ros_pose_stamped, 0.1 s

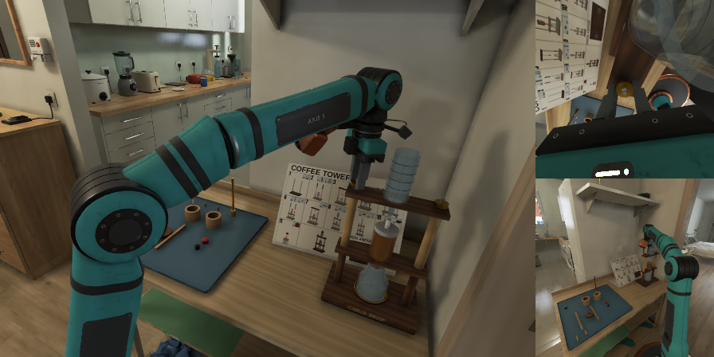R 425 -566 362, 0 1 -100, -99 -17 0, 27. Base. Camera -217 -338 676, 90 -1 -44, 1 -100 4
pose: {position: {x: 0.4249, y: -0.5659, z: 0.3621}, orientation: {x: -0.765, y: 0.644, z: 0.002, w: 0.002}}
gripper: {position: 0.0272}
base: {forward: 0.0000, left: 0.0000, turn_left: 0.000}

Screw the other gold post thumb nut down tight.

pose: {position: {x: 0.4256, y: -0.5664, z: 0.3624}, orientation: {x: -0.722, y: 0.692, z: 0.003, w: 0.002}}
gripper: {position: 0.0195}
base: {forward: 0.0000, left: 0.0001, turn_left: 0.000}
